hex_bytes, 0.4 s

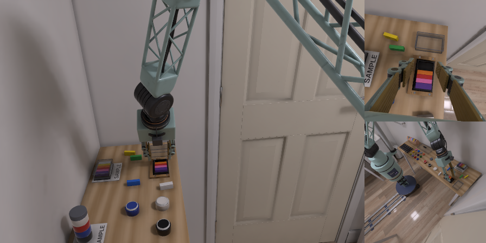R -105 557 853, -5 87 49, 100 0 10, 62. Camera 618, -1 44 90, 100 3 0

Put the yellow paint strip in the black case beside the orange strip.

A9550E85176385490EA52
